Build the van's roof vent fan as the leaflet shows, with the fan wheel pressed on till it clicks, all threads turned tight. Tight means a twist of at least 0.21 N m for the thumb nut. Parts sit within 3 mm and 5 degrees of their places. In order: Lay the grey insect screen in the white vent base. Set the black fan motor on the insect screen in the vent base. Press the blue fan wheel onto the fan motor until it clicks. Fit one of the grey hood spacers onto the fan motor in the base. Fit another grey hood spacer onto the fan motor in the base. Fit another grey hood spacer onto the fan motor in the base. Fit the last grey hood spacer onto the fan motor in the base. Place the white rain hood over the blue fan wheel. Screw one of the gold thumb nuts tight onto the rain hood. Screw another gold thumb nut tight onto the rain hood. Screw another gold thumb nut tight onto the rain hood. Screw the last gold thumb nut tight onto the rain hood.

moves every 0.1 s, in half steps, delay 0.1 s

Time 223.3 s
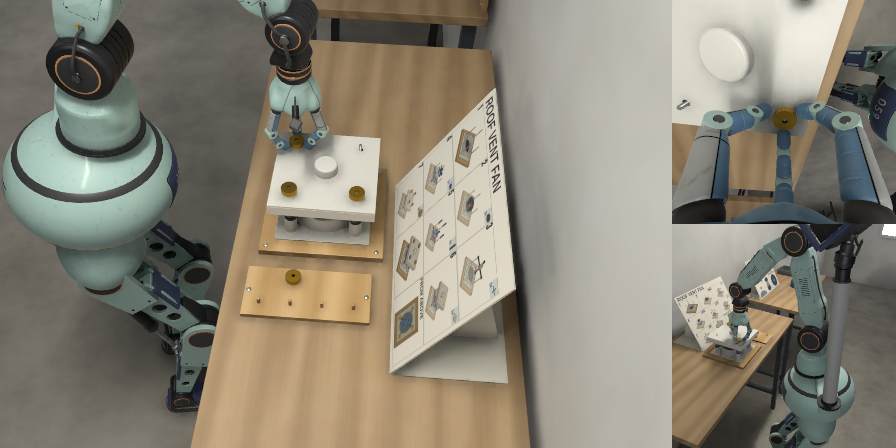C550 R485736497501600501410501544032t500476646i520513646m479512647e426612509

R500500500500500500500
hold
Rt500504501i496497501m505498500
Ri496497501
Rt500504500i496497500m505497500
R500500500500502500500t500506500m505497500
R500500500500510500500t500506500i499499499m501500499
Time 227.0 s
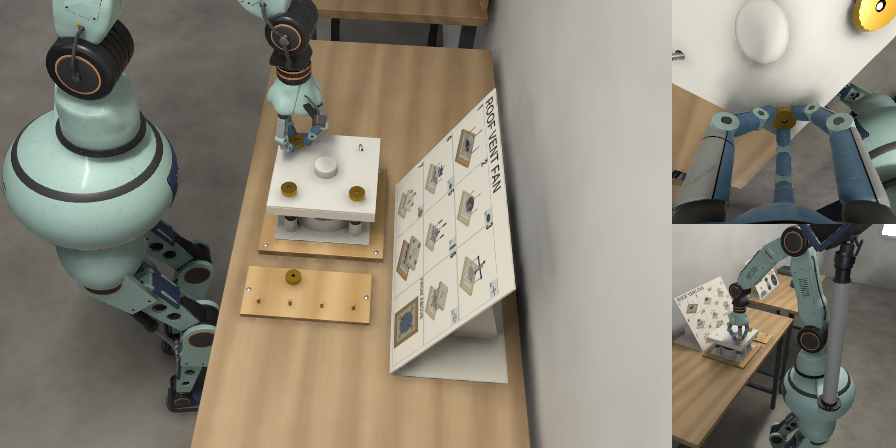C550 R485737497501600501400501500022t500481647i517510647m483509647e426612509

Rt500506498i493496497m507497497
Rt500499500i500499500m501500500
Rt500498500i502501500m498501500
R499498498500490500500t500496500i504502500m497502500
R500500500500450500500t500496499m497502499
R500500500500406500500t500497500
R500500500499386498500
R500500500499384498500m499501500
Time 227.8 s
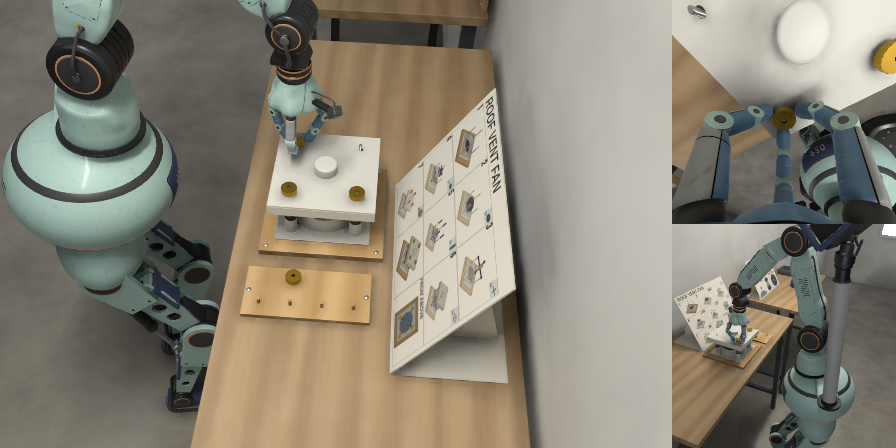C550 R485736497501600501411501453031t500476646i521512647m479511646e426612509

R500500500500382500500
R500500500500382500500
R500500500500382500500
R500500500500382500500t500499500
R500500500499382498500
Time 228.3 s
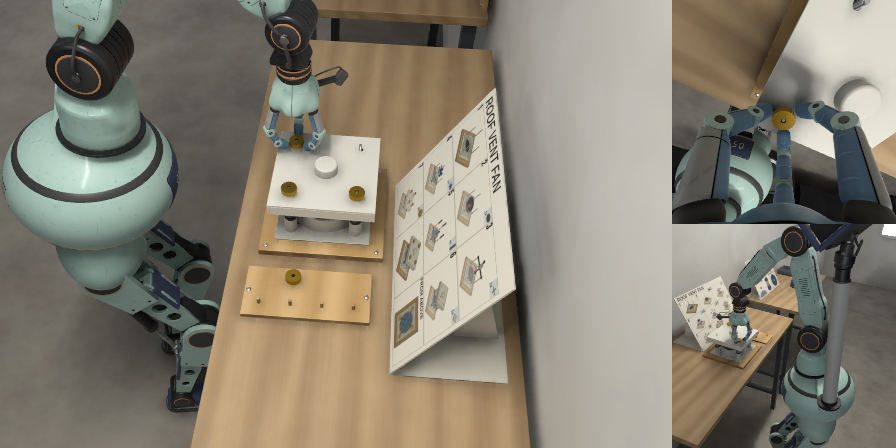C550 R485736497501600501503501400032t500476647i521512647m479512646e426612509

R499500498499382498500
R499500498500384500500
R500500500500382500500
R500500500500380500500
R500500500500384500500
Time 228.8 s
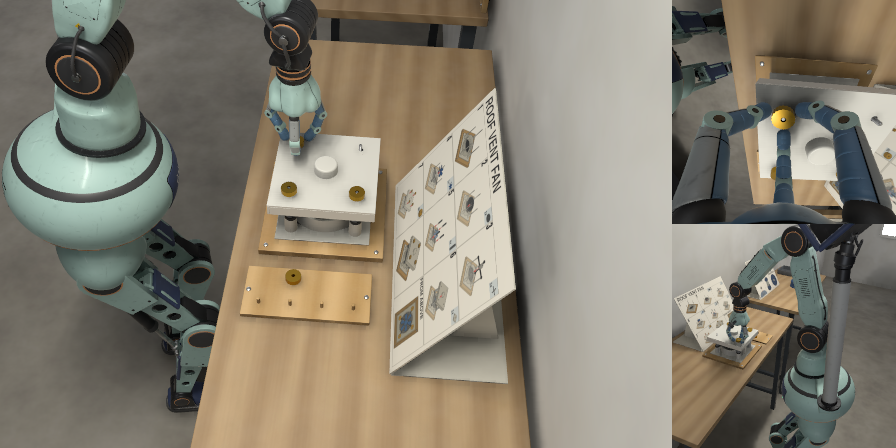C550 R485736497501600501592499460032t500475647i521512647m479512646e426612509

R500500500500384500500
R500498500500382500500
R500498500500382500500
R500500500499382498500
R501500502499382498500
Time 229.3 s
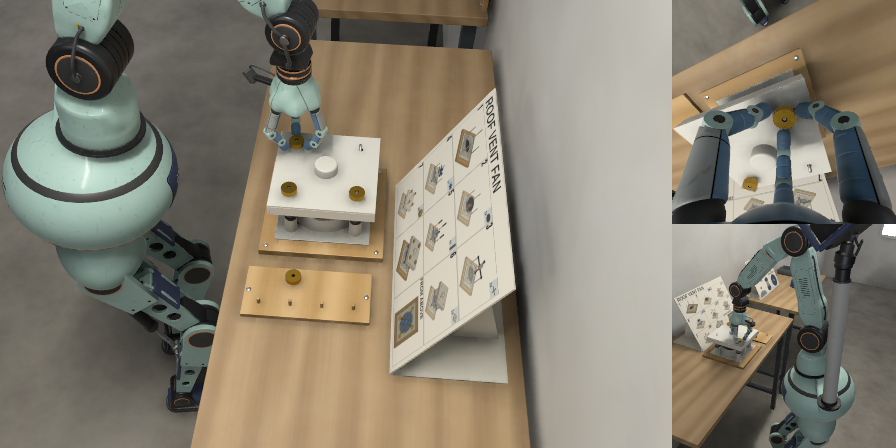C550 R485736497501600501576499565032t500475647i521512647m479512646e426612509

R501500502500382500500
R500500500500382500500
R501500497499382498500
R500500500499382498500
R500500500500382500500
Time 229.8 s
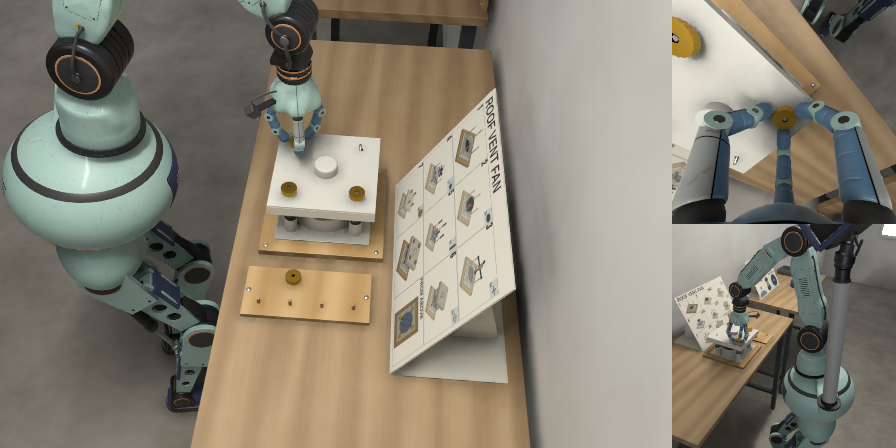C550 R485736497501600501475499597032t500475647i521512647m479512646e426612509

R500500500500382500500
R500500500499390498500
R500500500499430498500
hold
R500500500500496500500
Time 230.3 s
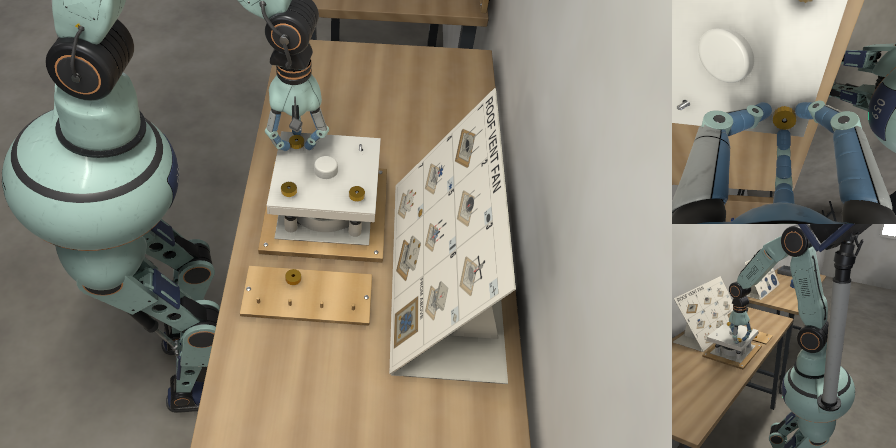C550 R485736497501600501410500544032t500475647i521512647m479512646e426612509

hold
hold
R500500500500502500500t500505500i495497499m504498500
hold
Rt500505500i495497500
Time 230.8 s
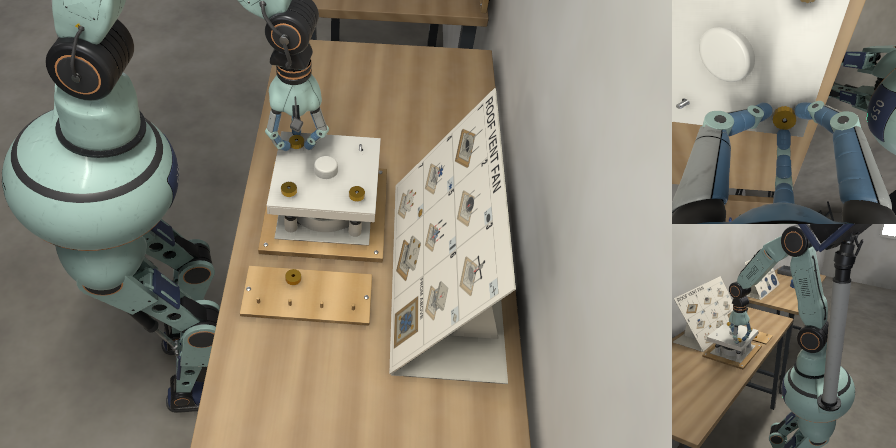C550 R485736497501600501410500544029t500477647i519511647m480511646e426612509

R500500500500510500500t500505500i500501500m504498500
R500500500500550500500t500505500i500501500m500501500
R500500500500592500500t500501500i497499499m501499500
R500500500500612500500t500504498i491495497m506495497
R498502501501618502500t500508496i486492494m511493495
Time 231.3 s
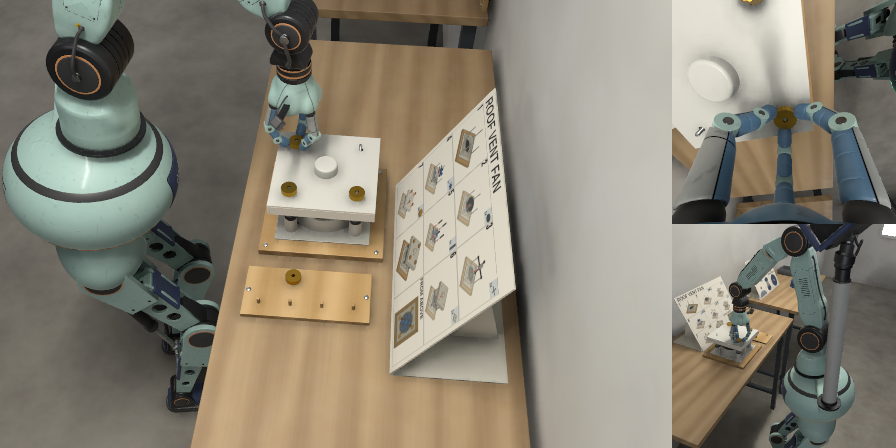C550 R486736497501600501440500580024t500481647i518510647m482511647e426612509

R500500500501620502500t500511494i484491492m514492493
R500500500501618502500i485492492
R501500502500618500500
R501500502500616500500m512494494
R500500500500618500500t500511495
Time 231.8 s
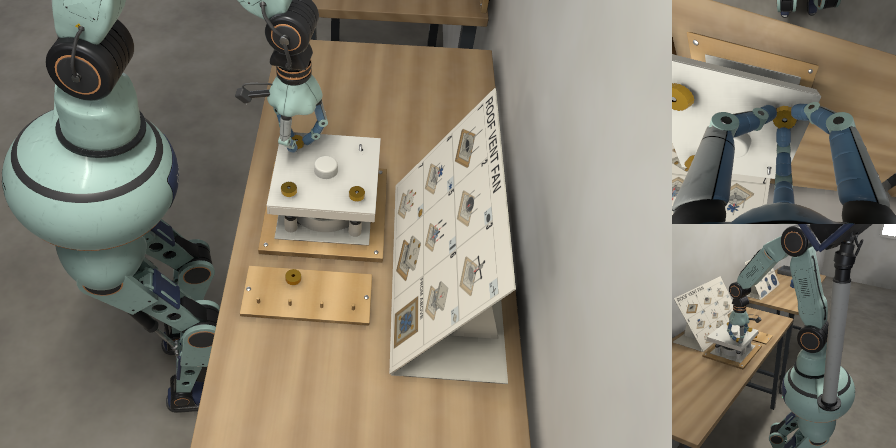C550 R485736497501600501547499589021t500481646i517508647m484508646e426612509

R500500500500618500500
R503500501500620500500
R503500501501618502500
R502500499501618502500
R502500499500618500500
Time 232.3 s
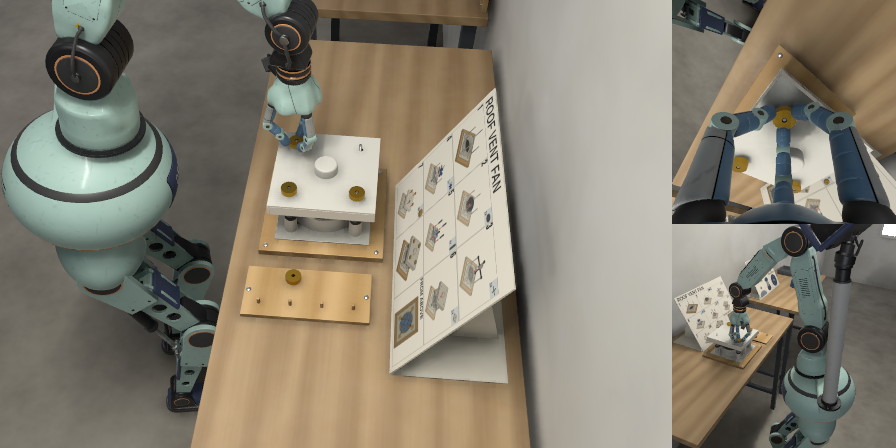C550 R485736497500600501600500496021t500481646i517508646m484508646e426612509

R503500501500618500500
R503500501500610500500
R502500499500568500500
Ri485495493
R502500499500504500500
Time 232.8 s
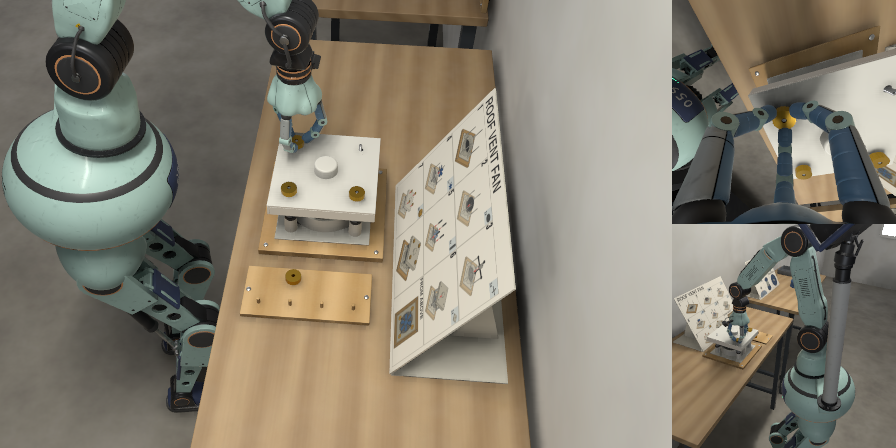C550 R485737497501600501563500422021t500481646i517506646m485511646e426612509

Ri484498494m510491494
hold
R502500499499502498500t500514494i481497492m513489492
R500500500499516498500t500520489i474492485m521484485
R499500498500530500500t500521488i473492484m523484484
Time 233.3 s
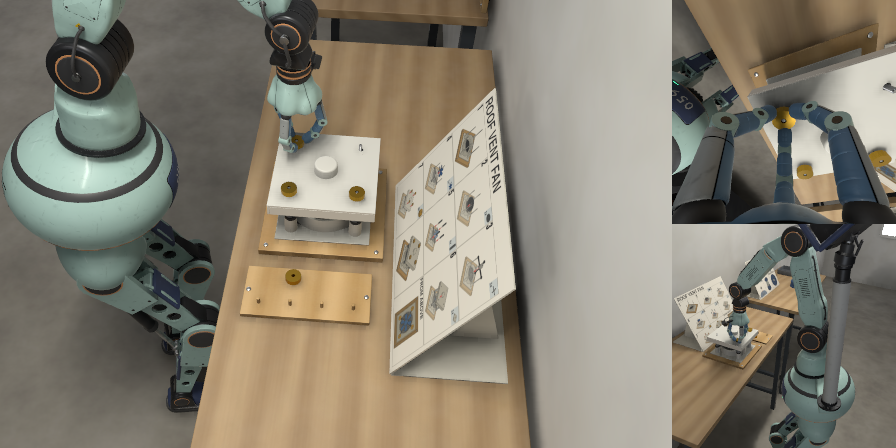C550 R485737497501600500560500420020t500482646i517506646m484510646e426612509

R501500497501536502500i472492484m523483484
R501500497500538500500m522482484
R501500497500538500500i472493484
R499498498500538500500
R499500498500538500500
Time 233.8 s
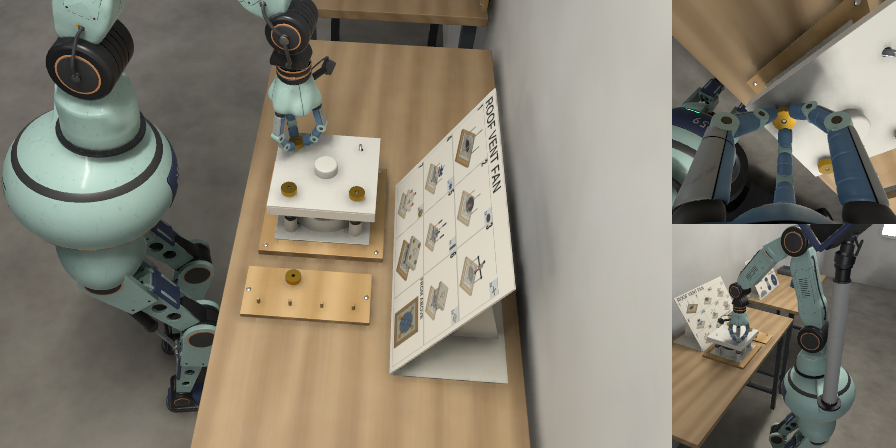C550 R485737497501600501530500405019t500483646i516505646m485511646e426612509

R499500498500538500500
R499498498500538500500i471495484m521480484
R499500498500538500500
R499500498500538500500
R499498498500540500500
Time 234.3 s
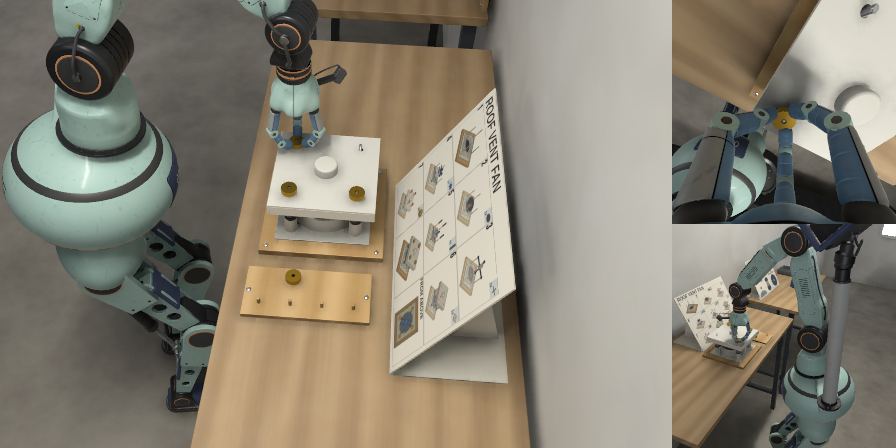C550 R485737497501600500495500400019t500483645i516505646m485511646e426612509

R499498498500538500500i470497484m520478484
R499500498500536500500
R499500498500528500500
R499498498501520502500
R499500498501516502500i470499484m520477483
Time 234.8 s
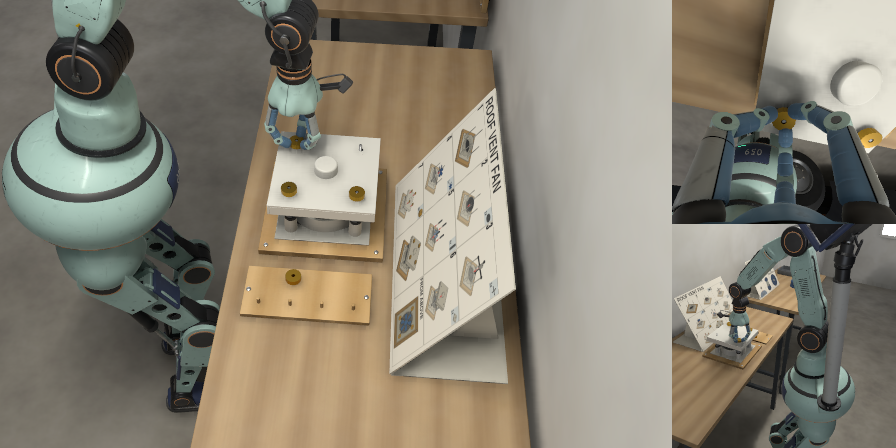C550 R486737497501600500466501406019t500483645i516505646m485512646e426612509

R497500499500514500500
R498498501500514500500i470500484m520476483
R498500501500514500500
R497500499500514500500t501519490i470501484m519475483
R497498499500514500500
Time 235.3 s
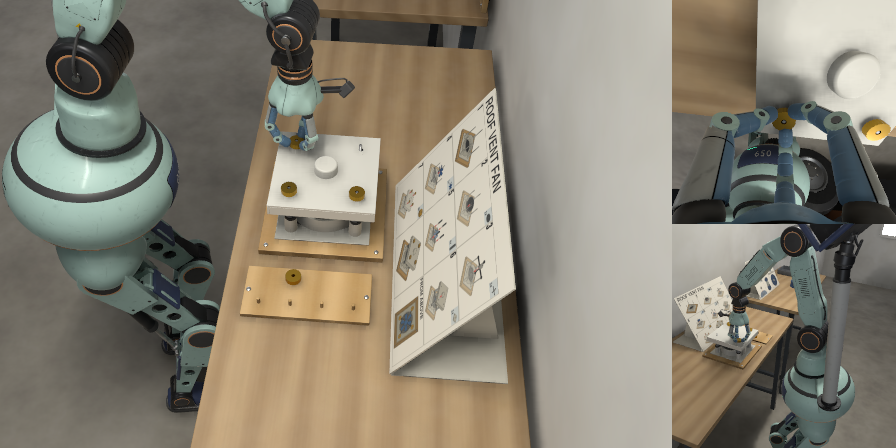C550 R486737497501600500455501411019t500483645i516505646m484512646e426612509

R498500501500514500500
R498500501500514500500
R498498501500514500500t501519490i469502484m519474482
R500500500500498500500
R500500500500492500500
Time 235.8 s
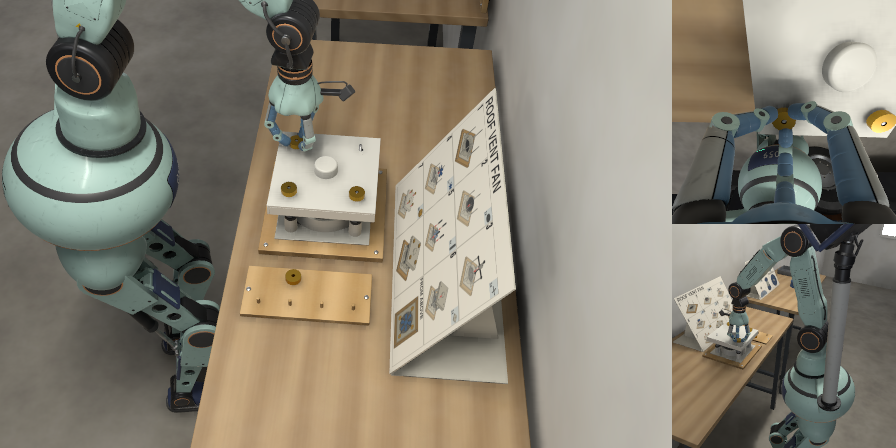C550 R486737497501600500446501416019t500483645i516505646m484512646e426612509

Rt501519490i470503484m519473482
R498500501
hold
Rt501513494i479501491m515482489
Rt500503499i495500499m503495499
Rt500498500i501501500m499501500
Rt500497500i503502500m497502500
Rt500494500i506506500m494502500
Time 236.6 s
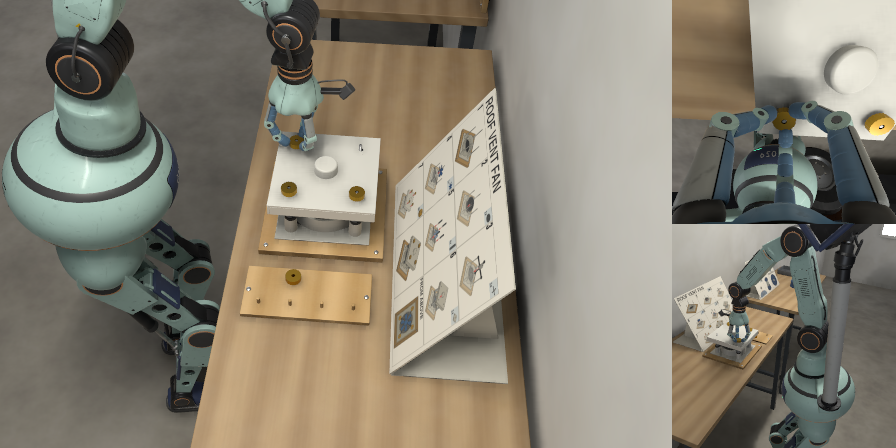C550 R486737497501600500449500414023t500481646i518505646m483513647e426612509

Rt500492500i507508500m493502500
Ri506507500m496501500
Rt500496501i502504500m498500500
R500494500i500501500
R499480498m500499500
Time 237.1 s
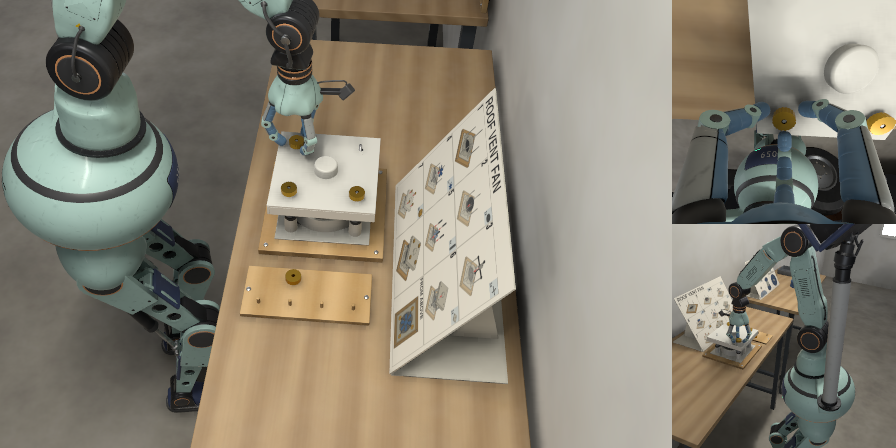C550 R486737497501600500449501414039t500473646i524514646m477514647e426612509

R500468487499496496500
R497468463495488491500
R495474437491482486500
R495478424488478483500
R493480416486476483500
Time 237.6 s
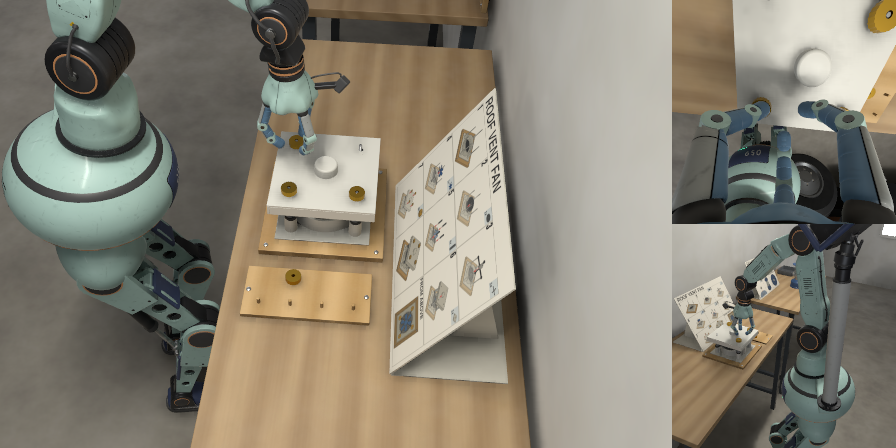C550 R485729487509600497458501409038t500473647i524513646m476514647e419610509

R493484412486474483500
R494488408485474486500
R493494406486474494500
R493506404485474498500
R495528409486474502500
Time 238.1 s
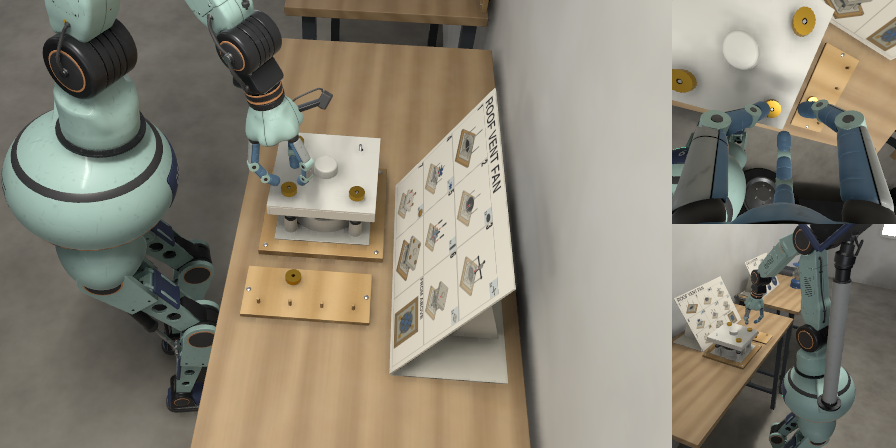C550 R484726462522597489481493402038t500473647i524513646m476514646e415609508

R495548418487476504500
R497560430489480506500
R497562442493484504500
R498550461494490502500
R497532476494494502500
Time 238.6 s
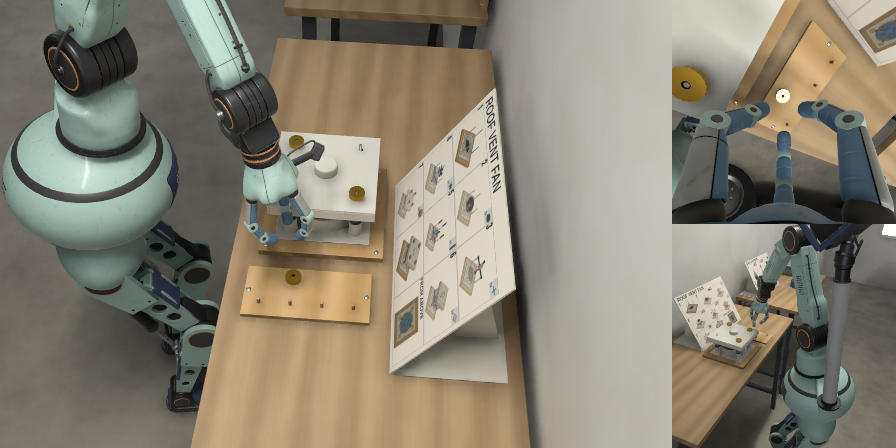C550 R483739443521596485501484401038t500473647i524513646m476514647e428614495

R499514490
hold
hold
hold
hold
R501510497504498505500
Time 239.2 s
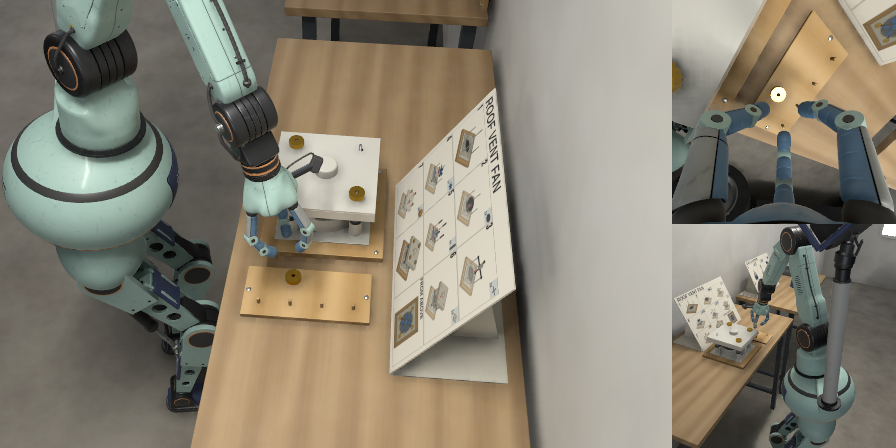C550 R483742440521596483503482402038t500473647i524513646m477514646e431616491

R505522496509498510500
R510536493514500517500
R512544492517500520500
R512550492517498522500
R510550493515498520500
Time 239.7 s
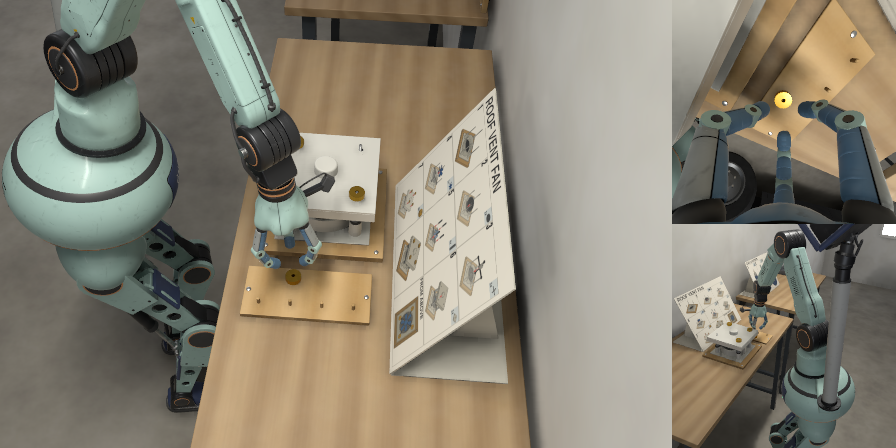C550 R485750439508599494505494400038t500473647i524513646m476514646e439622484

R507544496510500512500
R502538499
R500532500
R500526500500500500500
R500514500
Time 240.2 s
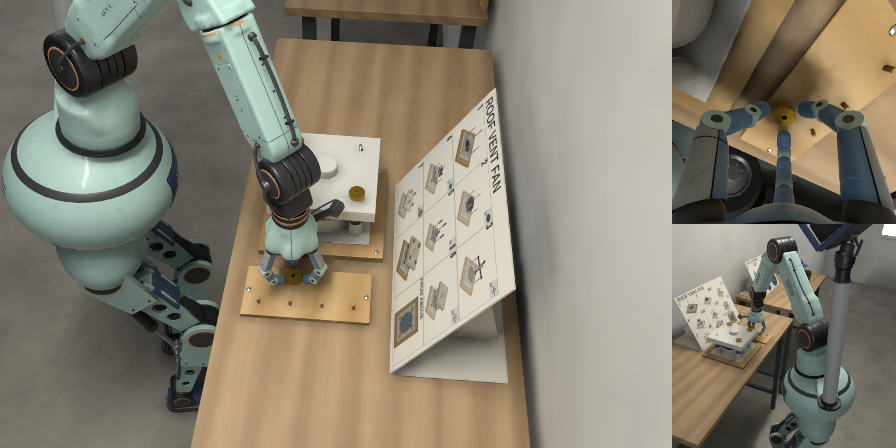C550 R486761439500600500506500400038t500473647i524513646m477514646e448630477

R500506500
hold
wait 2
Rt500505500i496498500m504498500
hold
Rt500506500m504498500
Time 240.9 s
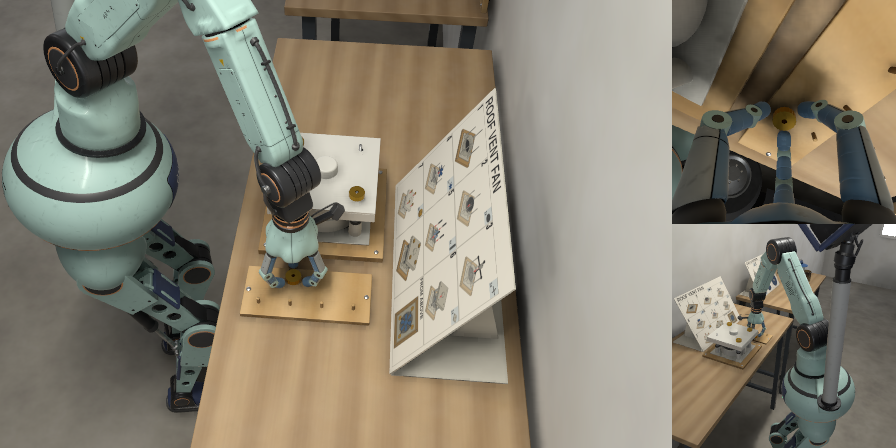C550 R486763439500600500506500400034t500475647i522513646m478513647e449632476

Rt500505500i496498500m504497500
Rt500505500i496498500m504497500
Rt500505500i496498500m504497500
Rt500501500i496498500m501500500
Rt500504498i496497498m505497498
Rt500510495i489493494m512493493
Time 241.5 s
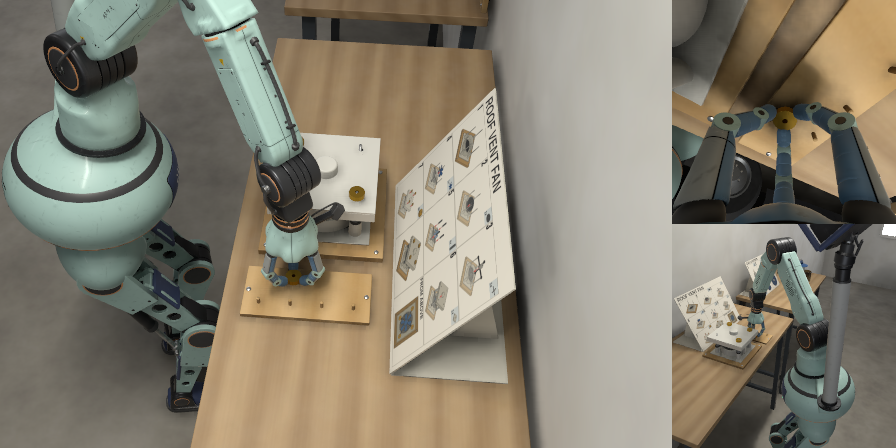C550 R486763439500600500506500400024t500481647i518510647m482510647e449631476

Rt500512494i487492492m515492492
R500488500500498500500i487493493
R503470501500494500500m513493494
R513450502500476500500t500510496
R528434504500448500500
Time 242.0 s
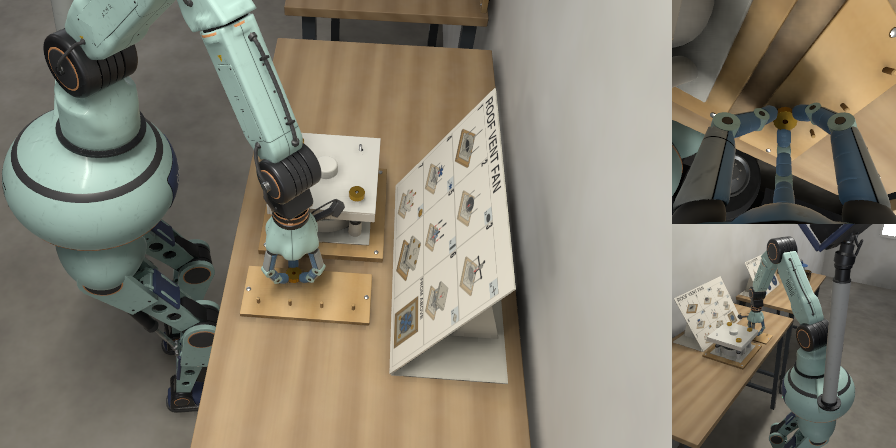C550 R486760439500600500508500400021t500483646i517510646m483509646e448630477

R539424504500428500500t500510495i487492493m514492493
R544422505501420502500t500512494i485491491m516491491
R544424507501418502500t500513493i483490490m518491490
R543430510502418499500t500514494i482489490m519490490
R539444517502416499500t500514493
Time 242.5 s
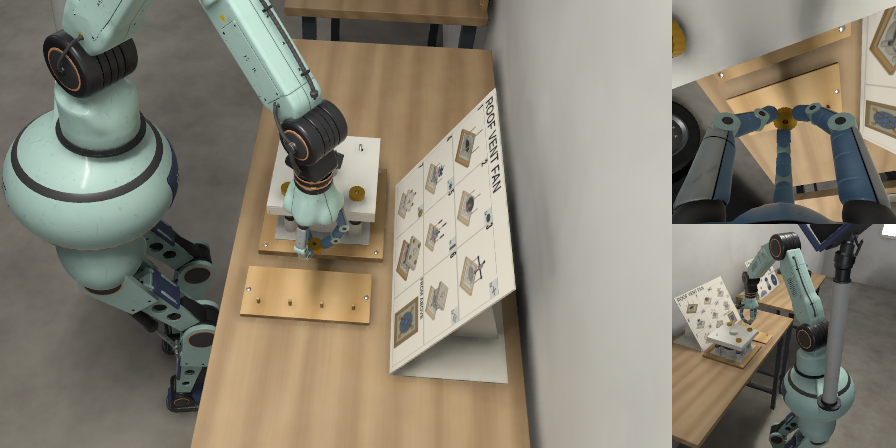C550 R496740440500600500567500425020t500483646i516510646m483509646e444624484

R534464527500416500500
R528480535500418500500
R523492541502416499500
R521498546502416499500
R517498547500418500500
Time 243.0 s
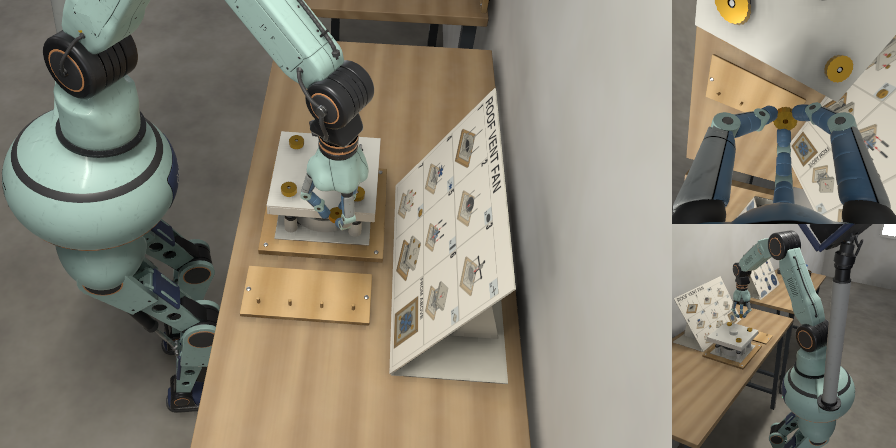C550 R505730448500600500600500496020t500483646i517510646m484509646e443623489

R513496548500418500500
R511494549502418499500
R511492549503418501500
R512492551501416502500
R512494551500416500500
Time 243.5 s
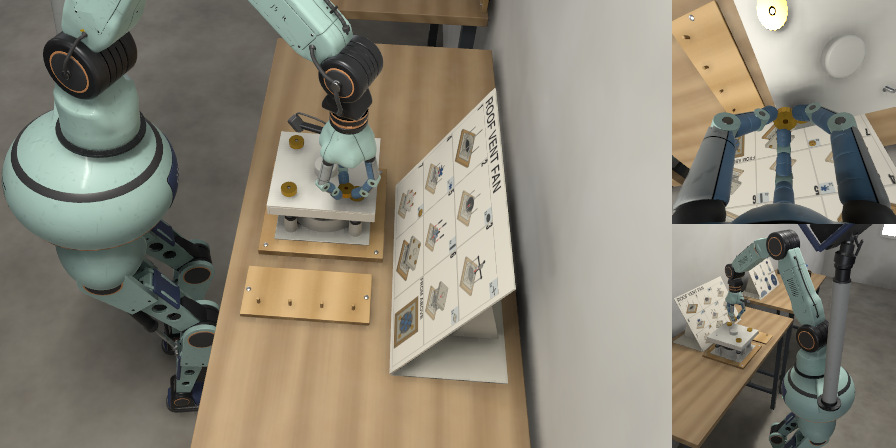C550 R508729462500600500574500568020t500483646i517510646m484509646e443621495

R509494550502416499500
R509492548502418499500
R511492549502418499500
R512494551502416499500
R511494549500418500500
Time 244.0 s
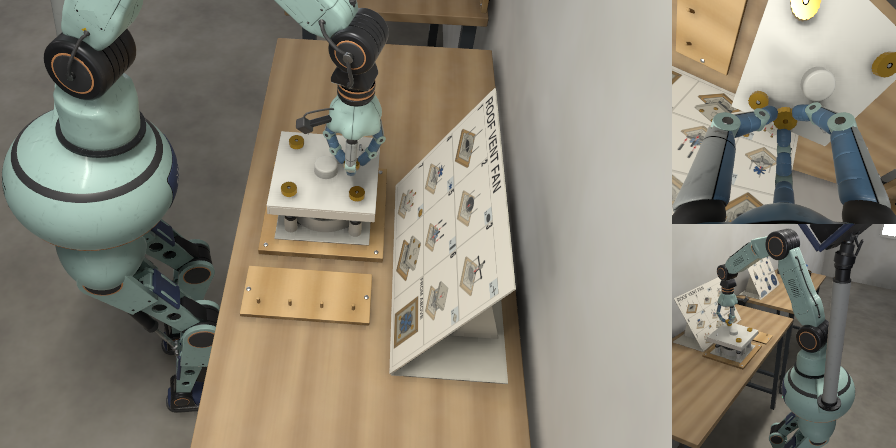C550 R511727476500600500502500600020t500483646i517510646m484509646e442620500

R509492550500418500500
R509492549502416499500
R511494547502418499500
R511494547502420499500
R508496539500434500500
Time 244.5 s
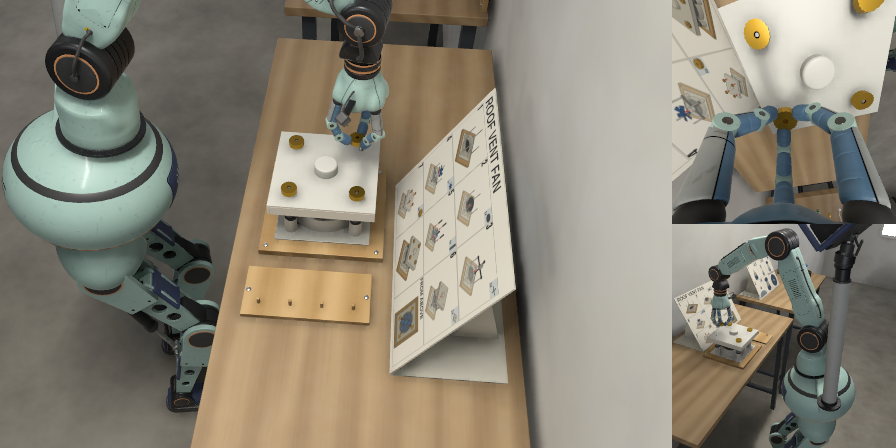C550 R514726489500600500430500572020t500483646i517510646m484509646e441619505

R506502527500454500500
R503504516502472499500
R502502506t500511495i484491491m516493492
R501500502500498500500t500509496i487492493m513495494
R500500500
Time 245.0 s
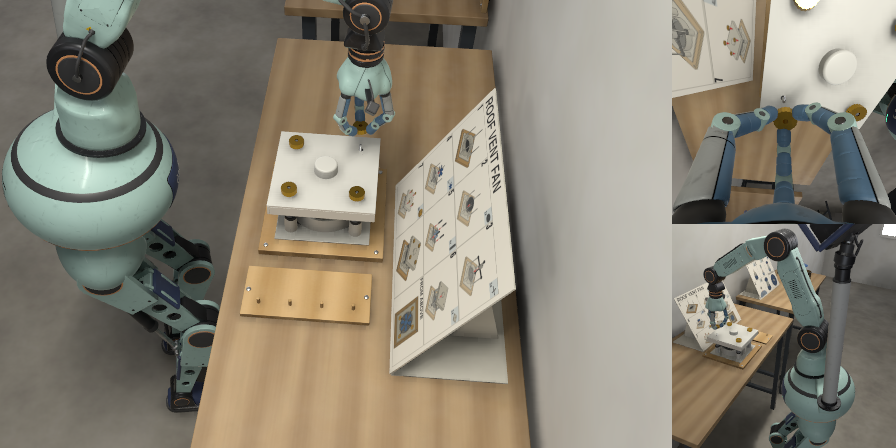C550 R515726496500600500408500539020t500483646i517510646m484509646e442619507

hold
Ri486493493m512494494
hold
hold
hold
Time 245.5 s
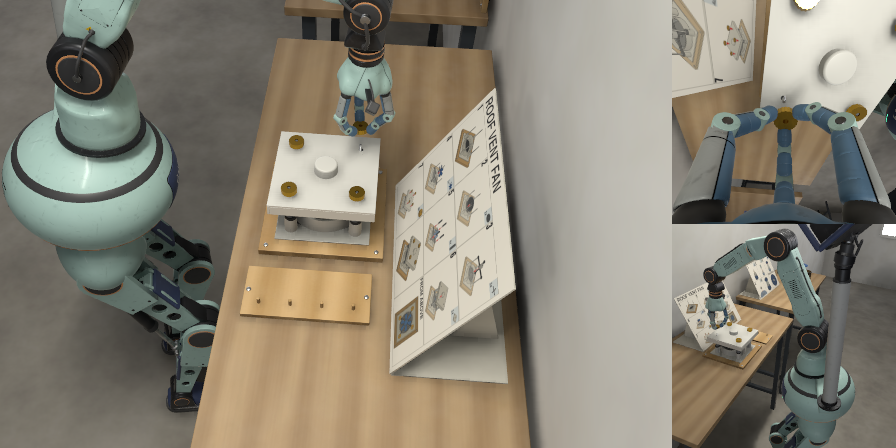C550 R515726496500600500408500539021t500483646i517510646m484510646e442619507

hold
R500502500
R500506500
R502510499
R501512497
R501512497
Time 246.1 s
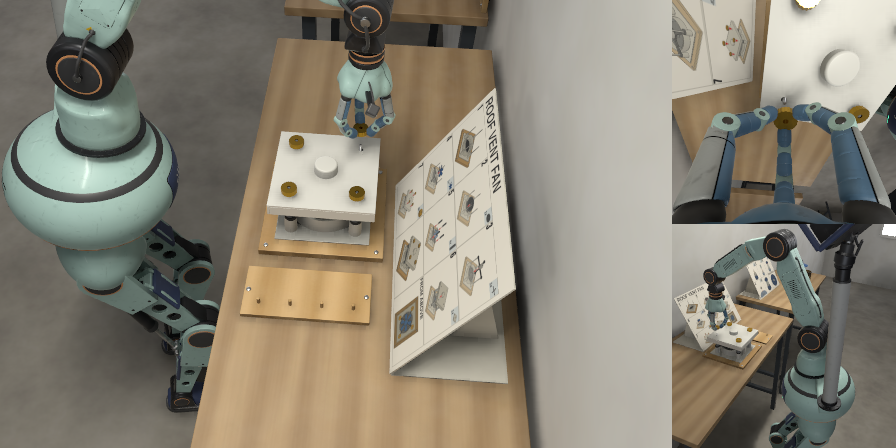C550 R515727496500600500408500540021t500483646i517510646m484510646e442620507

R500510500
R500510500
R499510498
R501510497
R502510499
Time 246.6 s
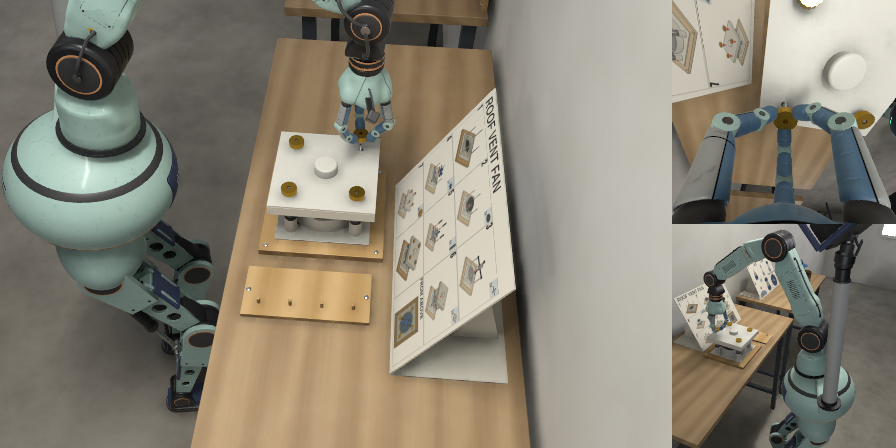C550 R515730495500600500408500540021t500483646i517510646m484510646e444620507

R500510500
R500512500
R500512500
R500510500
R500510500
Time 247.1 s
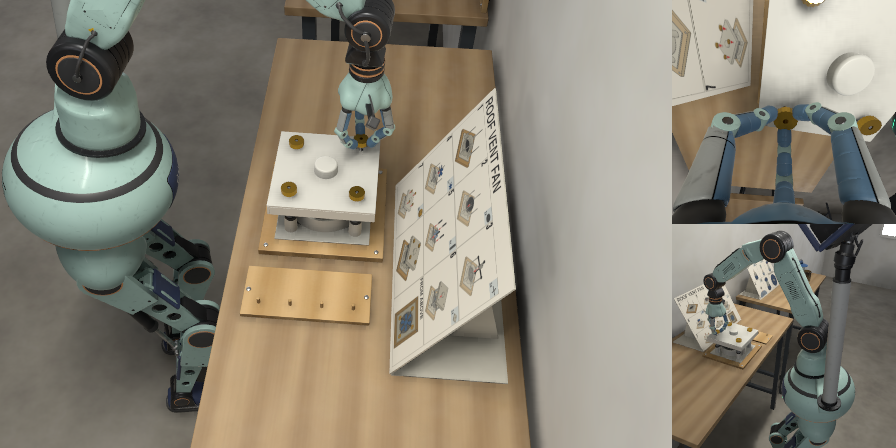C550 R516734495500600500408500540021t500483646i517510646m484510646e446622507

R500510500
R500510500
R500510500
R500510500
R500500500t501510495i483492491m514492492
